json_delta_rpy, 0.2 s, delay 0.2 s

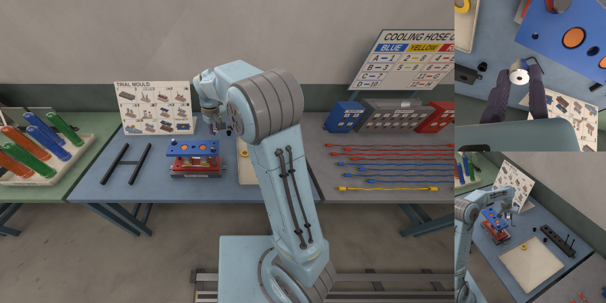R 528 248 203, 0 0 -100, -67 74 0, 25. Base. Head 0 47. Camera 19 185 617, 68 0 -73, 0 -100 0

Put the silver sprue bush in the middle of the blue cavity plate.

{"arm": {"position": {"x": -18.5, "y": 29.5, "z": -6.6}, "rotation": {"roll": -0.1, "pitch": 0.0, "yaw": 0.8}, "grip": 0.00}}
